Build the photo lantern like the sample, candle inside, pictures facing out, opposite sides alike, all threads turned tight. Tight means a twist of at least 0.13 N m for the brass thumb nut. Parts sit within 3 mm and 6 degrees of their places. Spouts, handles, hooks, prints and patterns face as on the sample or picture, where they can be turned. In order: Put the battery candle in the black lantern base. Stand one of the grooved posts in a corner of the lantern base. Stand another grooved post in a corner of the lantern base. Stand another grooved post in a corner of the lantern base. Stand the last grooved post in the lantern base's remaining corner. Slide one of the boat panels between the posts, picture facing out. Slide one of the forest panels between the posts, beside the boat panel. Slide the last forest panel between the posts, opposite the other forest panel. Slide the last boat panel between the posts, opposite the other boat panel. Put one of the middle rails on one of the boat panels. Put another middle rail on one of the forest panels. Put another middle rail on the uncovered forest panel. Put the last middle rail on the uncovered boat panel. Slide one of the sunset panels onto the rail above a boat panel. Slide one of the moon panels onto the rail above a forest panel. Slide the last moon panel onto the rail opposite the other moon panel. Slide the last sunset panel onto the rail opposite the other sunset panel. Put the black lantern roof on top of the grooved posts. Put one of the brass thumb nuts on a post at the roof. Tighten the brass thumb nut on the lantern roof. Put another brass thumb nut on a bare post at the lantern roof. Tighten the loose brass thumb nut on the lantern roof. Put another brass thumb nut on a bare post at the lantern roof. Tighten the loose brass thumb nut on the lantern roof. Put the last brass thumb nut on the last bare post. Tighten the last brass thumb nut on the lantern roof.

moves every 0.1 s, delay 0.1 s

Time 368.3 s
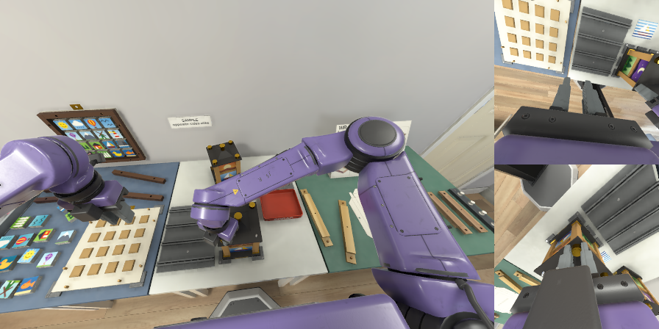C548 R481635292500600500409500542019e559555311 L419605295500600500599500512025e366570234

R501500500500511500500
R501500500500510500500e500498499
R501500500500511500500
R501500500500511500500
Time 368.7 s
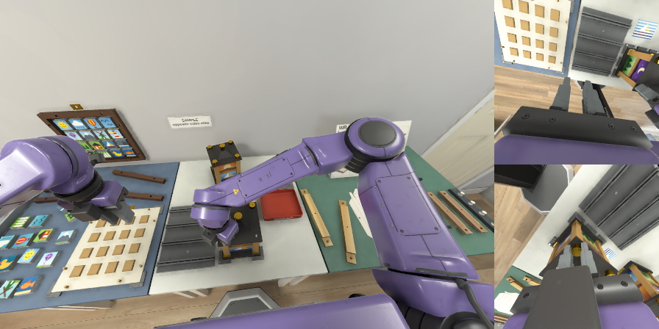C548 R481635292500600500415500552019e559555311 L419605295500600500599500512025e366570233

R501500500500511500500
R501500500500499500500
hold
hold
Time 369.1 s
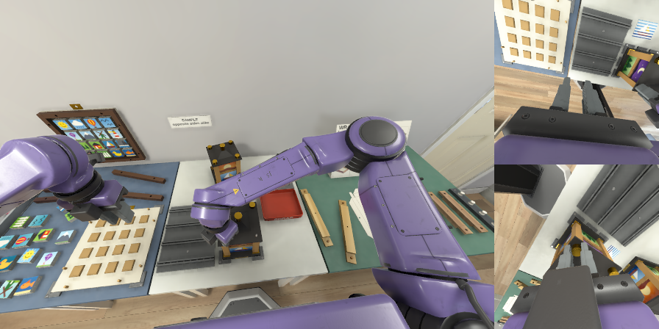C548 R481635292500600500419500558019e559555311 L419604295500600500599500512025e366570234

hold
hold
R501500500500498500510
R501500500500498500507
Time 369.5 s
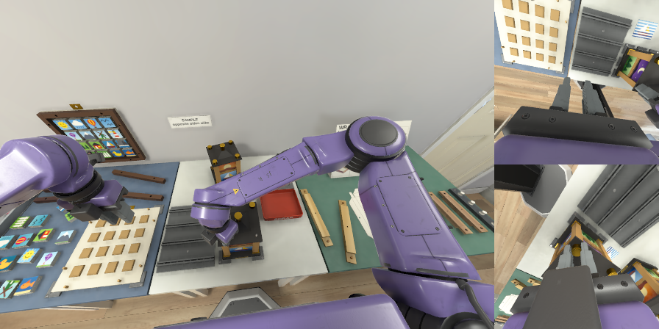C548 R481635292500600500417500556021e560555311 L419604295500600500599500512025e366570234

R500499500
R500496500
R499492500
R500484500
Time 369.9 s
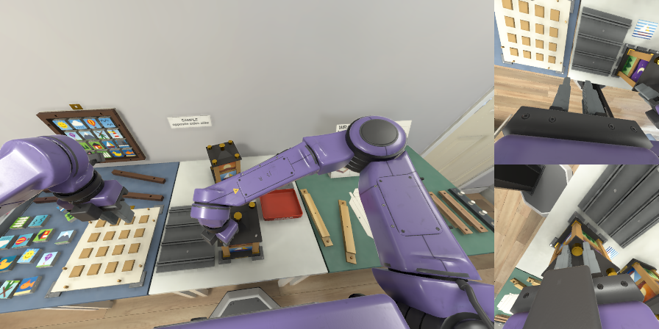C548 R481634292500600500417500555026e559555311 L419604295500600500599500512025e366570234

R500477500
R501471500
R500470499
R500475499
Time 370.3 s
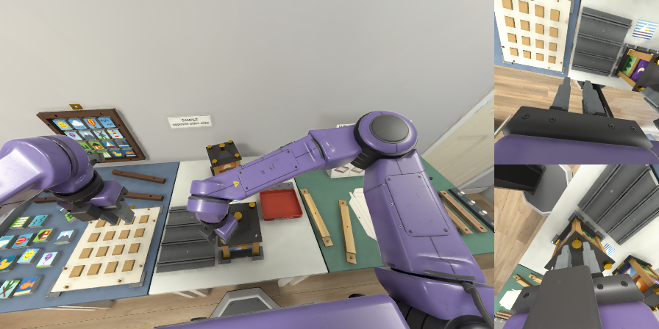C548 R481626292500600500416500555026e561551310 L419604295500600500599500512025e366570234

R500482500
R500490500
hold
hold
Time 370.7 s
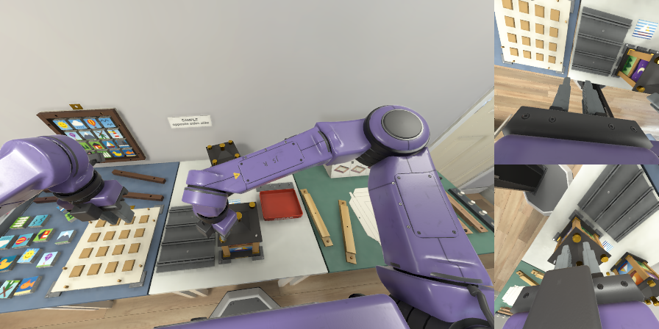C548 R481620292500600500416500555026e562548309 L419604295500600500599500512025e366570234

hold
B501500500
B510500500
B524500500
B536500500
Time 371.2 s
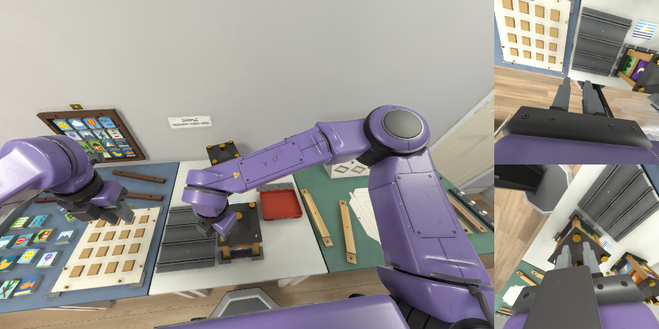C548 R481620293500600500416500555026e562548310 L419604296500600500599500512025e366570235

B537500500
B527500500
hold
hold
